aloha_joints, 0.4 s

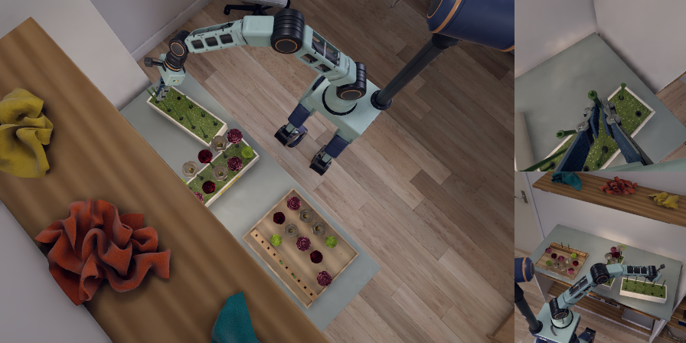R joints 52 41 -3 73 31 39 -49, 526 -549 207, 52 -23 -82, -41 -91 0, 7. Torso joints 303. Base. Camera 647 80 1260, -13 -12 -98, -66 75 0
[0.915, 0.719, -0.050, 1.269, 0.533, 0.676, -0.857, 0.05, 0.303, 0.000, 0.000, 0.000]

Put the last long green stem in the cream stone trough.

[0.932, 0.753, -0.022, 1.304, 0.553, 0.611, -0.899, 0.00, 0.303, 0.000, 0.000, 0.000]
